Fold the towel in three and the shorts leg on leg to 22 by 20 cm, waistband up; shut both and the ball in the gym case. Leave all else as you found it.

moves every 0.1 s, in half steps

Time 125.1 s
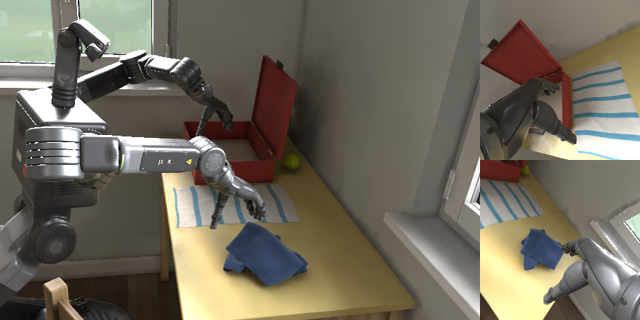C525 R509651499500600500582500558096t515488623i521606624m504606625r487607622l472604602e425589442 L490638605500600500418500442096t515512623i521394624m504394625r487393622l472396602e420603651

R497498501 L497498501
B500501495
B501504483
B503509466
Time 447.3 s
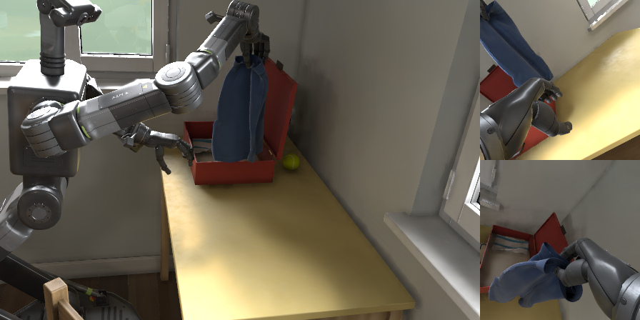C525 R514584617508597523531476592001t516542622i521559626m504558625r488552622l472554609e470579523 L464666593542591505410542487059t515490624i521416626m504416625r487416622l472413609e415669657

R497498497 L497498497
hold
hold
hold
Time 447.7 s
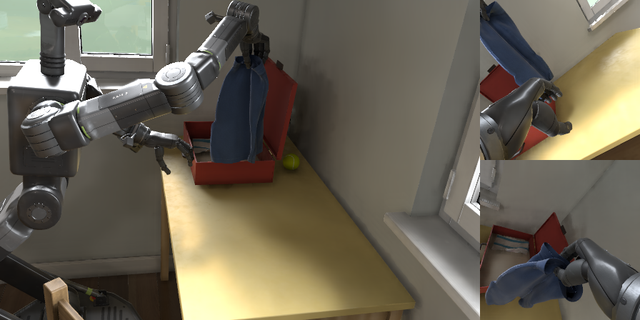C525 R514585617508597523531476592001t516542622i521559626m504558625r488552622l472554609e470579523 L464666593542591505410542487059t515490624i521416626m504416625r487416622l472413609e415670656

hold
hold
hold
hold
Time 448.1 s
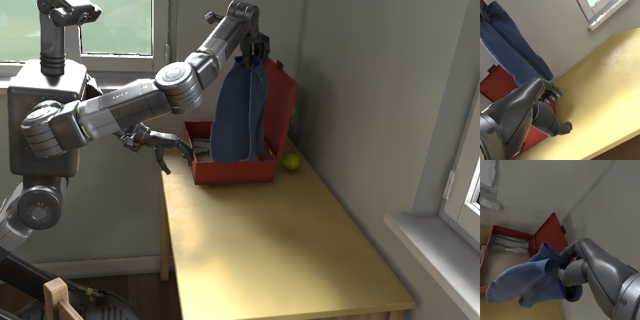C525 R514585617508597523531476592001t516542622i521559626m504558625r488552622l472554609e470579523 L464666593542591505410542487059t515490624i521416626m504416625r487416622l472413609e415670656

hold
hold
hold
hold
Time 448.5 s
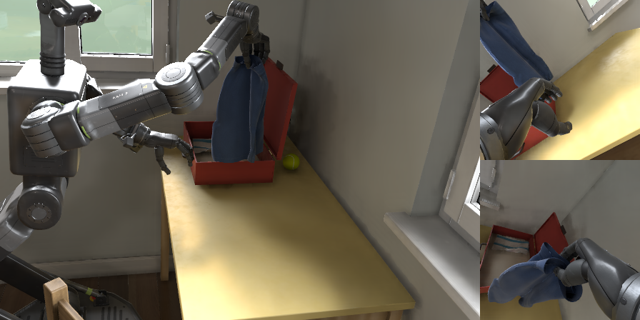C525 R514585617508597523531476592001t516542622i521559626m504558625r488552622l472554609e470579523 L464666593542591505410542487059t515490624i521416626m504416625r487416622l472413609e415670656

hold
hold
hold
hold
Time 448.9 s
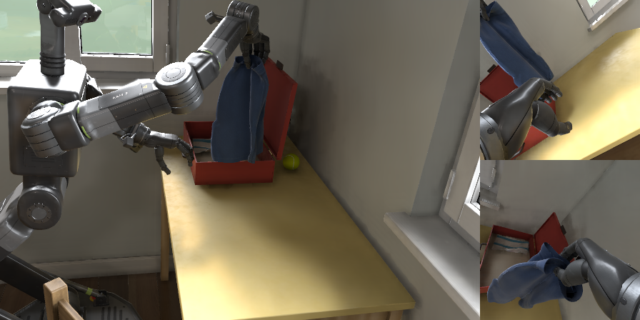C525 R514585617508597523531476592001t516542622i521559626m504558625r488552622l472554609e470579523 L464666593542591505410542487059t515490624i521416626m504416625r487416622l472413609e415670656

hold
hold
hold
hold
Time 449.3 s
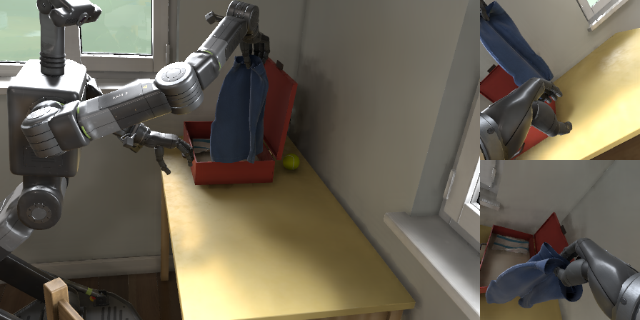C525 R514585617508597523531476592001t516542622i521559626m504558625r488552622l472554609e470579523 L464666593542591505410542487059t515490624i521416626m504416625r487416622l472413609e415670656

hold
hold
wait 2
B501501503
B506504513
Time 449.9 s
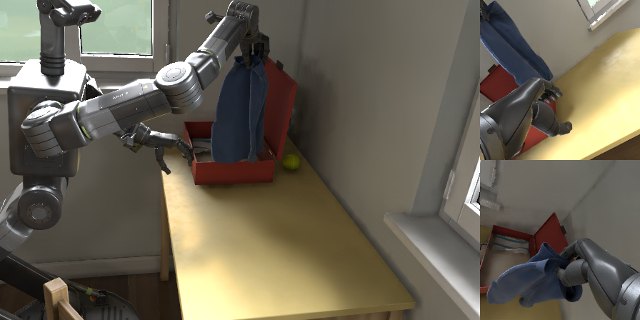C525 R513584617508597523530476592001t516542622i521559626m504558625r488552622l472554609e470579523 L464666593542591506410542487059t515490624i521416626m504416625r487416622l472413609e415670656

B512510529
R501500504497500501500 L501500503 B519516545
R501502509497500501500 B525521558
B529524567
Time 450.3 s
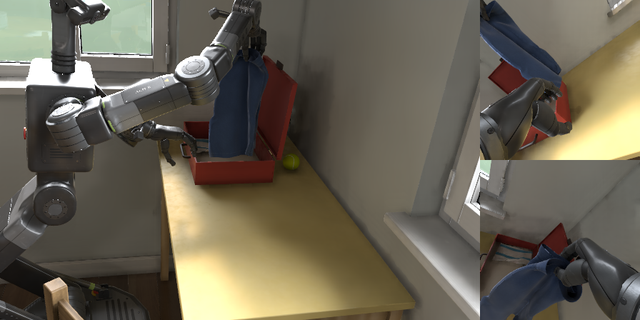C525 R512585644504597523518476595001t516542622i521559626m504558625r488552622l472554609e480579542 L466666613541591511413542475059t515490624i521416626m504416625r487416622l472413609e410670668

B530527573
B530527575
B529526572
B527523564
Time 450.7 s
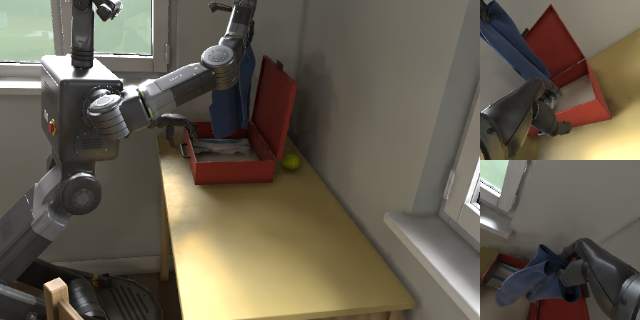C525 R502585685499597523498477597001t516542622i521559626m504558625r488552622l472554609e492579578 L463666645538591519420542457059t515490624i521416626m504416625r487416622l472413609e397670686

B522518552
B516513539
B509508523
hold
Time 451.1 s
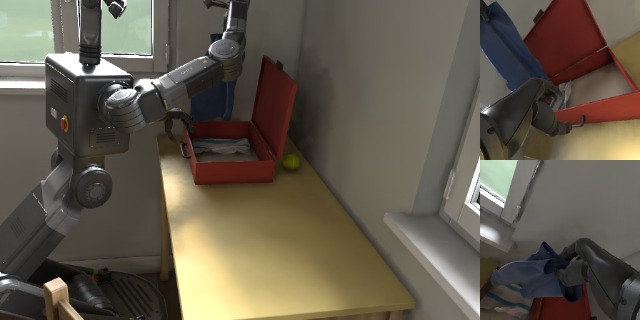C525 R494585703497597523488477597001t517542622i521559626m504558625r488552622l472554609e495579599 L459666660535591523425542450059t515490624i521416626m504416625r487416622l472413609e389670695

hold
hold
hold
hold
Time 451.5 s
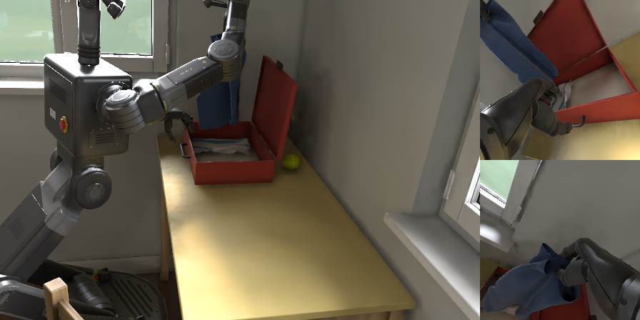C525 R494584702497597523488476597001t517542622i521559626m504558625r488552622l472554609e495579599 L459666659535591523425542450059t515490624i521416626m504416625r487416622l472413609e388670696

hold
hold
hold
hold
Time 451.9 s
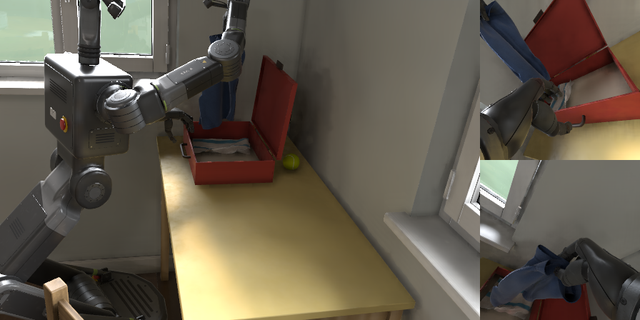C525 R494585702497597523488477597001t517542622i521559626m504558625r488552622l472554609e495579600 L459666659535591523425542450059t515490624i521416626m504416625r487416622l472413609e388670696

hold
hold
hold
hold
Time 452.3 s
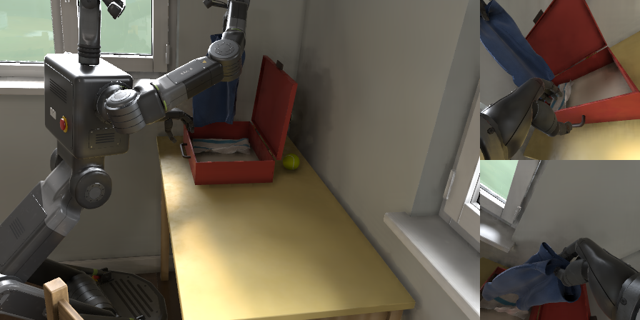C525 R494585702497597523488477597001t517542622i521559626m504558625r488552622l472554609e495579600 L459666659535591523425542450059t515490624i521416626m504416625r487416622l472413609e388670696

hold
hold
hold
hold
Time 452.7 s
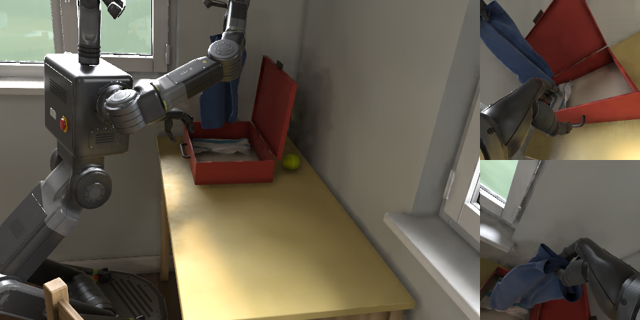C525 R494585702497597523488477597001t517542622i521559626m504558625r488552622l472554609e495579599 L459666659535591523425542450059t515490624i521416626m504416625r487416622l472413609e388670696

hold
hold
hold
hold
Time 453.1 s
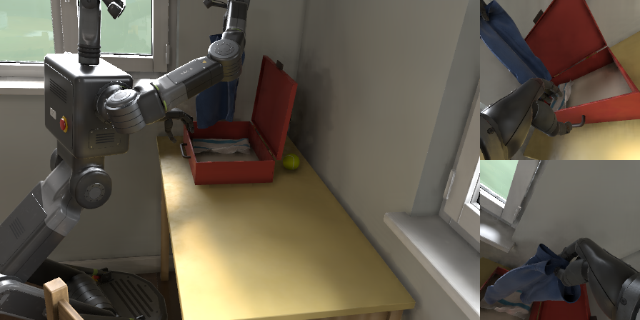C525 R494585702497597523488477597001t517542622i521559626m504558625r488552622l472554609e495579600 L459666659535591523425542450059t515490624i521416626m504416625r487416622l472413609e388670696

hold
hold
hold
hold
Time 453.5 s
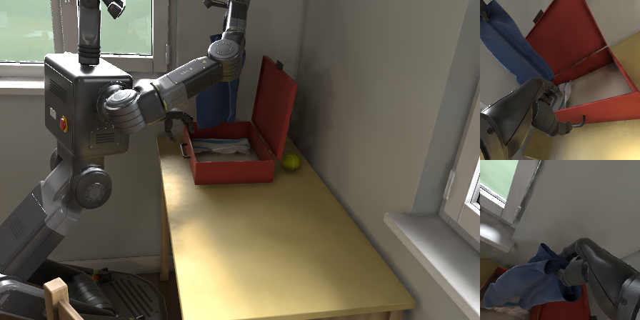C525 R494585702497597523488477597001t517542622i521559626m504558625r488552622l472554609e495579599 L459666659535591523425542450059t515490624i521416626m504416625r487416622l472413609e388670696

hold
hold
hold
hold
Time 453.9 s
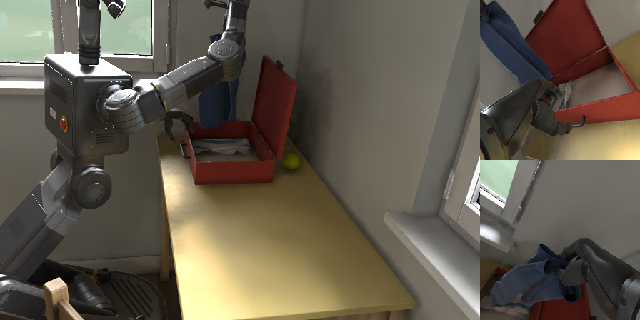C525 R494585702497597523488477597001t517542622i521559626m504558625r488552622l472554609e495579599 L459666659535591523425542450059t515490624i521416626m504416625r487416622l472413609e388670696

hold
hold
hold
hold
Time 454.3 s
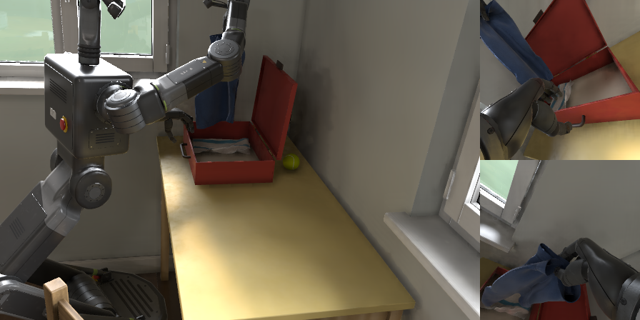C525 R494585702497597523488477597001t517542622i521559626m504558625r488552622l472554609e495579599 L459666659535591523425542450059t515490624i521416626m504416625r487416622l472413609e388670696

hold
hold
hold
hold
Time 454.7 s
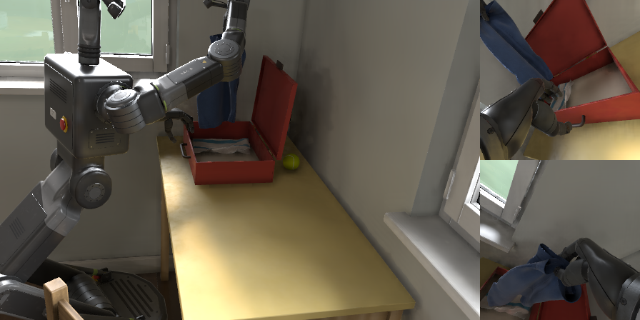C525 R494585702497597523488477597001t517542622i521559626m504558625r488552622l472554609e495579599 L459666659535591523425542450059t515490624i521416626m504416625r487416622l472413609e388670696

hold
hold
hold
hold
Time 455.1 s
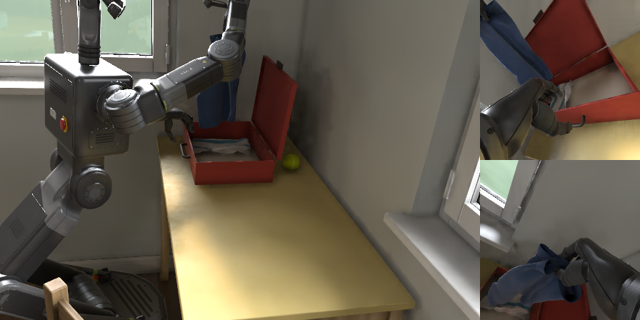C525 R494585702497597523488477597001t517542622i521559626m504558625r488552622l472554609e495579599 L459666659535591523425542450059t515490624i521416626m504416625r487416622l472413609e388670696

hold
hold
hold
hold
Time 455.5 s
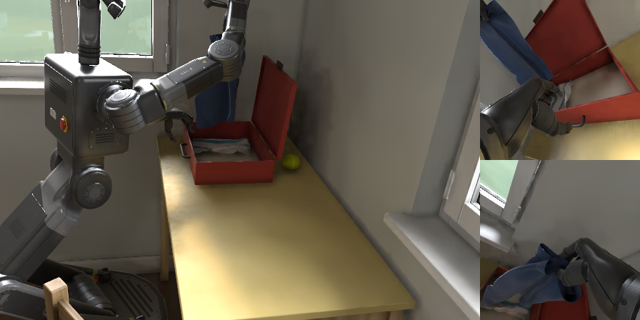C525 R494585702497597523488477597001t517542622i521559626m504558625r488552622l472554609e495579599 L459666659535591523425542450059t515490624i521416626m504416625r487416622l472413609e388670696

hold
hold
hold
hold
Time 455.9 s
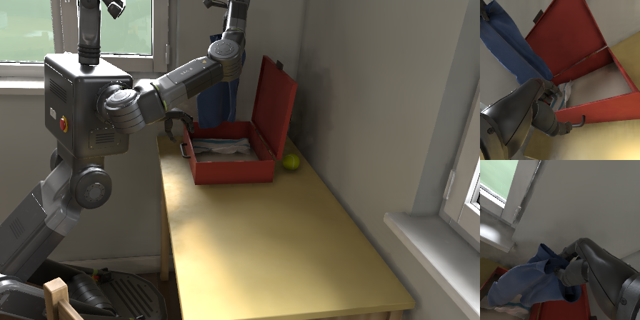C525 R494585702497597523488477597001t517542622i521559626m504558625r488552622l472554609e495579599 L459666659535591523425542450059t515490624i521416626m504416625r487416622l472413609e388670696

hold
hold
hold
hold
hold
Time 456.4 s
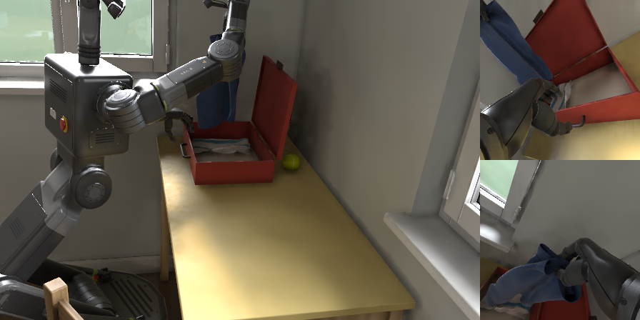C525 R494585702497597523488477597001t517542622i521559626m504558625r488552622l472554609e495579599 L459666659535591523425542450059t515490624i521416626m504416625r487416622l472413609e388670696

hold
hold
hold
R497502503
R498508508
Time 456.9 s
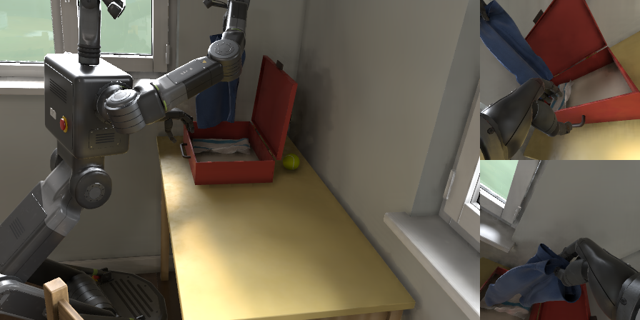C525 R494585702497597523488477597001t517542622i521559626m504558625r488552622l472554609e495579600 L459666659535591523425542450059t515490624i521416626m504416625r487416622l472413609e388670696

R496516511
R496518511502500501500
R497518510
R498518508
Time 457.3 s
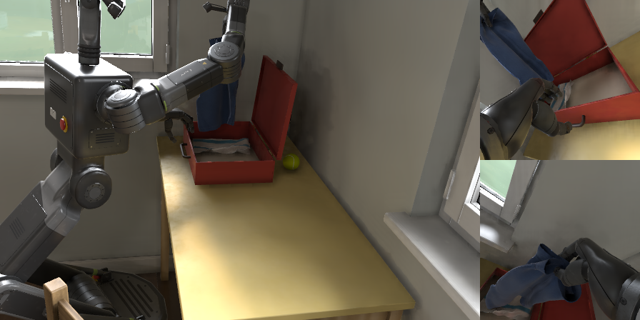C525 R494589705497597524488476596001t517542622i521559626m504558625r488552622l472554609e495581601 L459666659535591523425542450059t515490624i521416626m504416625r487416622l472413609e388670696

R498522508503500499500
R498526508504500499500
R501528504e510514495
R501530503504500501500e510502488
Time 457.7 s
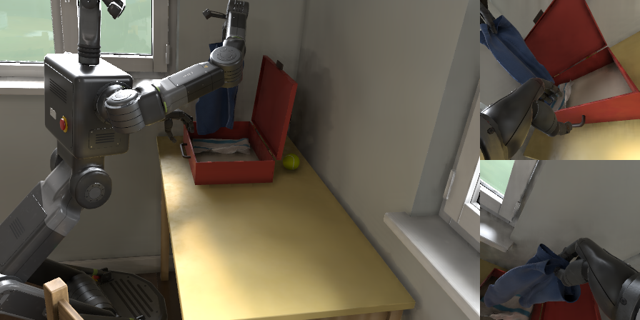C525 R494593707497597526489474596001t517542622i521559626m504558625r488552622l472554609e497585601 L459666659535591523425542450059t515490624i521416626m504416625r487416622l472413609e388670696

R500530500e508492482
R501532496504500501500e511492480
R501536490506500500500e514486469
R506538481506500500500e517484459
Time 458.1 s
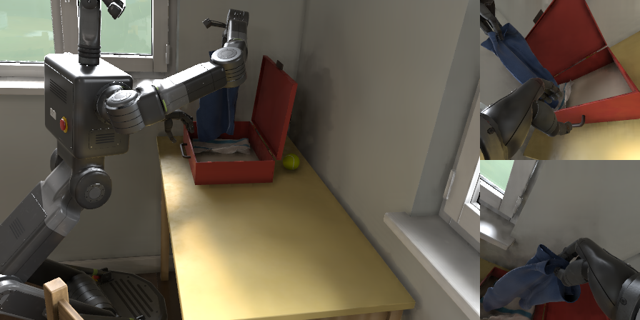C525 R494602707497596528489472595001t517543622i521559626m504558625r488552622l472554609e499583596 L459666659535591523425542450059t515490624i521416626m504416625r487416622l472413609e388670696

R508536469506500502500e519484454
R508528463506500502500e519490454
R510522457e518492449
R510512455504500501500i499483494e516492449
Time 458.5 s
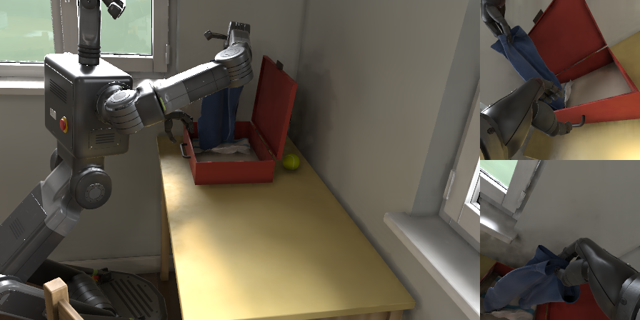C525 R496609701496595531489468594001t517543622i521559626m504558625r488552622l472554609e502580586 L459666659535591523424542450059t515490624i521416626m504416625r487416622l472413609e388670696

R509508451506498502500e517494447
R510510449506498500500t501519491
R511506447504500499500m500493497
R510508449504500501500
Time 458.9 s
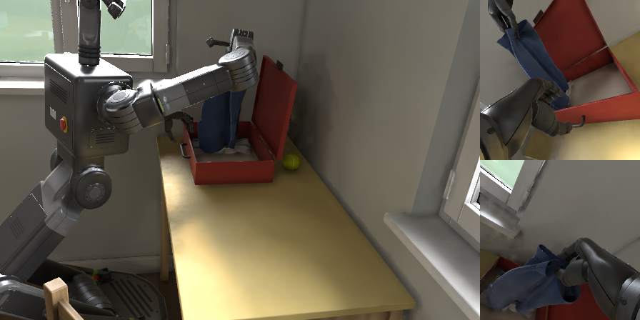C525 R499611691496594535489465593001t517542622i522558626m504558625r488552622l472554609e506579574 L459666659535591523425542450059t515490624i521416626m504416625r487416622l472413609e388670696

R509512451504500501500
R509516452504500501500l500499500
R509518452504500501500t501520491
R508518454504500501500
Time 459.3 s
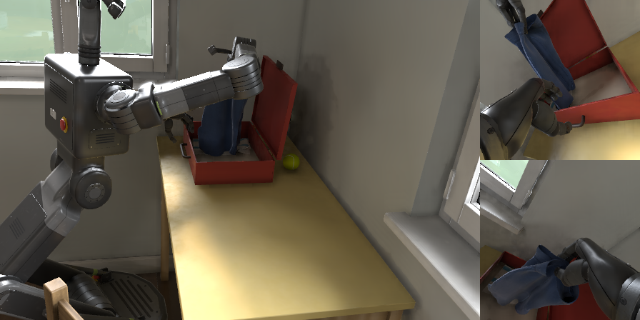C525 R500613683495593537489462592001t517542622i522558626m504558625r488552622l472553609e508582564 L459666659535591523425542450059t515490624i521416626m504416625r487416622l472413609e388670696

R508520454504500499500
R508520456
R508522456502498501500
R508522456
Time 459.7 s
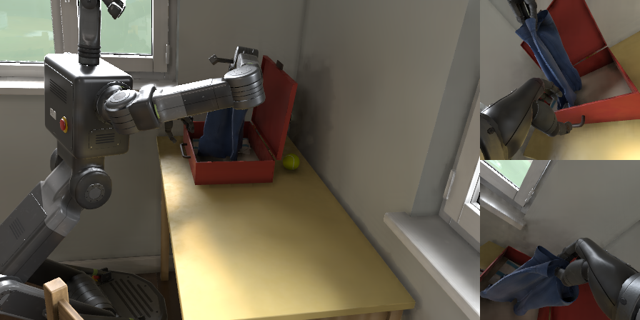C525 R503618673495591540489460591000t517543622i522559626m504558625r488552622l472553609e510586554 L459666659535591523425542450059t515490624i521416626m504416625r487416622l472413609e388670696

R507524458
R507524458
R506524460
R506526460
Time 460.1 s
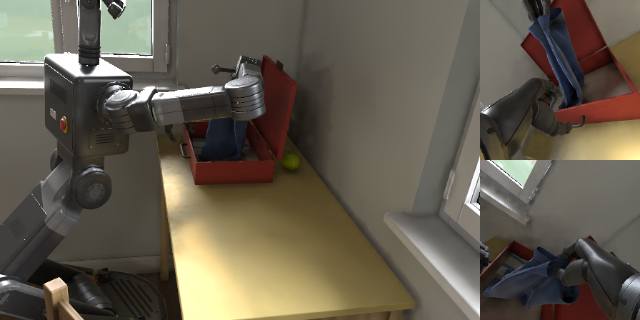C525 R505623665495591540489459591000t517543622i522559626m504558625r488552622l472553609e510590546 L460666659535591523425542450059t515490624i521416626m504416625r487416622l472413609e388670696

R505528459
R506528460
R506528462
R506528462
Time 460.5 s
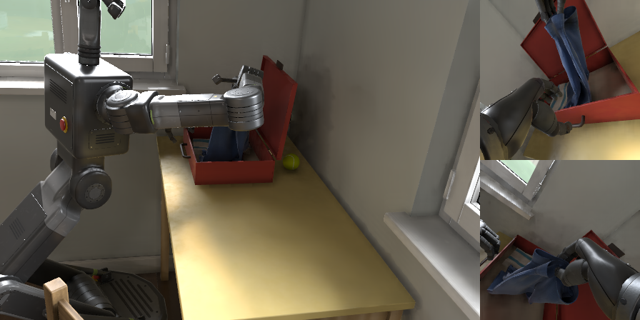C525 R506630656495591540489459591000t517543622i522559626m504558625r488552622l472553609e510595538 L460666659535591523425542450059t515490624i521416626m504416625r487416622l472413609e388670696

R503528463
R503530463498500499500
R503532463496500499500
R505532466496500499500
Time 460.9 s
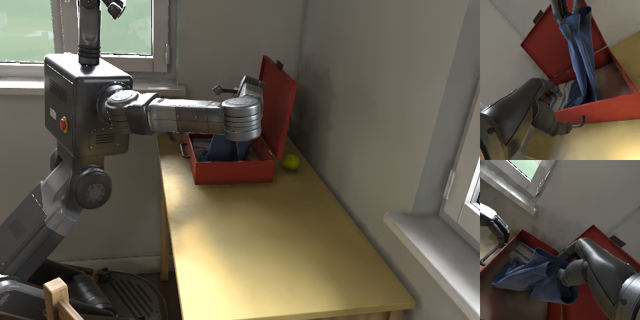C525 R508637649495592540489460591000t517543622i522559626m504558625r488552622l472553609e508599531 L460666659535591523425542450059t515490624i521416626m504416625r487416622l472413609e388670696

R504534468494500500500
R506534468494500500500
R505532470494500500500
R503532470494500498500
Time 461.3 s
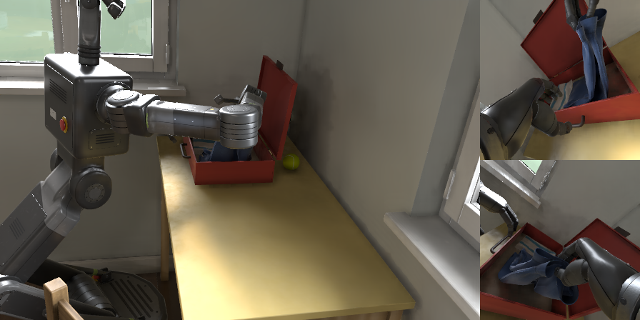C525 R509644642495593536489464592000t517543622i522559626m504558625r488552622l472553609e507602526 L460666659535591523425542450059t515490624i521416626m504416625r487416622l472413609e388670696

R502530473494500498500
R503530476494500498500
R502528480492500499500
R502528482492500499500
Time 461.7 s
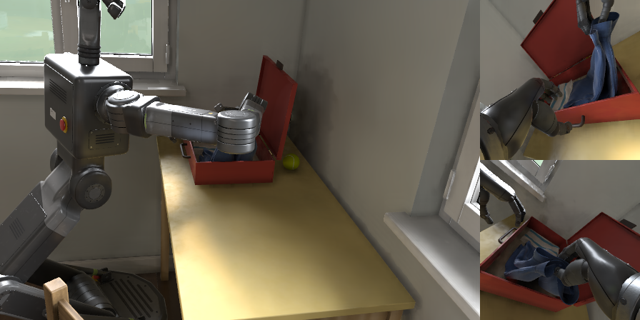C525 R510651637496595532488468594000t517543622i522558626m504558625r488552622l472553609e506604523 L460666659535591523425542450059t515490624i521416626m504416625r487416622l472413609e388670696

R501524484494500500500
R501524484494500498500
R500522485494500498500
R500520487494500498500
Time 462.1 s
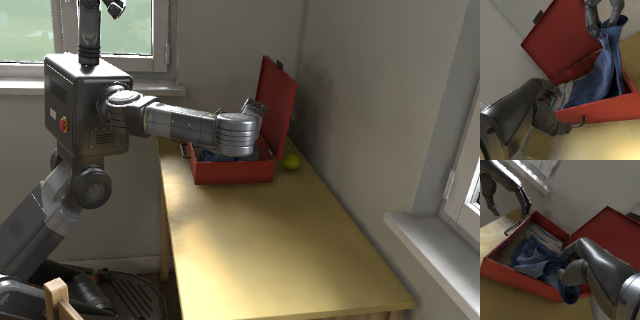C525 R511656633497596528488472595000t517542622i522558626m504558625r488552622l472553609e505605522 L459666659535591523425542450059t515490624i521416626m504416625r487416622l472413609e388670696

R501518490494500498500
R501516490494500498500
R501512492
R500510494496500501500
